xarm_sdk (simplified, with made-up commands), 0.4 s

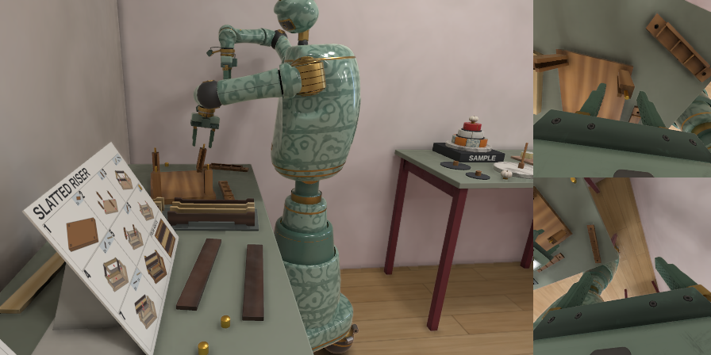R 361 -343 372, 0 -1 -100, -1 -100 1, 110. L 437 -73 142, 14 2 -99, -96 -26 -14, 56. Base. Camera 181 1414 485, -1 -95 -31, -100 0 4
right.set_servo_cartesian([361.4, -343.5, 371.7, 179.5, 0.2, -0.6])
right.set_gripper_position(850)
left.set_servo_cartesian([437.5, -72.8, 142.0, -172.1, -0.7, -75.0])
left.set_gripper_position(430)
base.move(0.0, 0.0, 0.0)

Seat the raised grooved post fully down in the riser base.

right.set_servo_cartesian([361.4, -343.4, 371.7, 179.5, 0.2, -0.6])
left.set_servo_cartesian([438.0, -73.0, 104.0, -168.4, -1.3, -75.7])
